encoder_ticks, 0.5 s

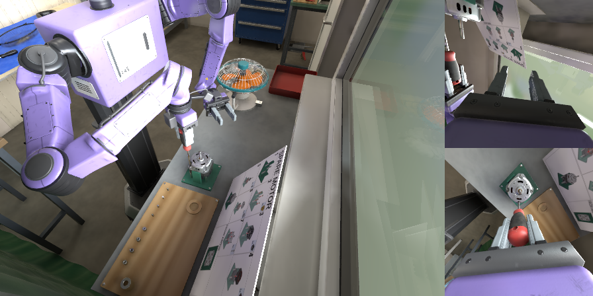R joints 64 45 117 125 -50 -136 -123, 393 -129 229, 0 0 -100, 93 -38 0, 33. L joints 112 -6 8 128 -70 122 -54, 445 68 174, 80 -60 -6, 60 80 -1, 46. Torso joints 827. Base. Camera 721 -513 755, -29 58 -76, 89 46 1
2772,2557,3379,3470,1476,504,651,33,3322,1980,2140,3508,1251,3438,1434,46,827,0,0,2048

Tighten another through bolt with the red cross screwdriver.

2906,2591,3240,3472,1439,655,1344,0,3321,1980,2140,3507,1250,3438,1433,46,828,0,0,2048
